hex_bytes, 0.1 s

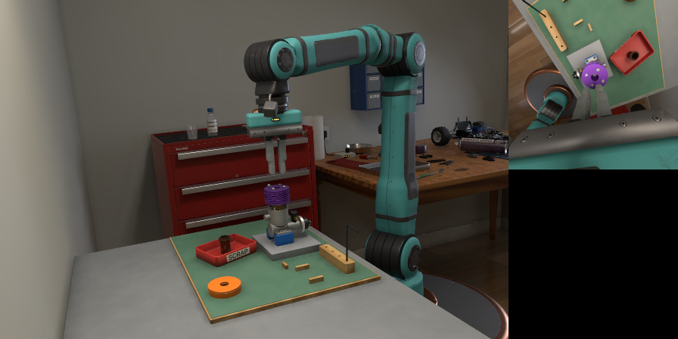R 35 187 905, 0 100 0, -99 0 -14, 11. Camera 372, -2 20 98, 100 8 0

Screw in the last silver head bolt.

80380E7FC80F8085ABE57
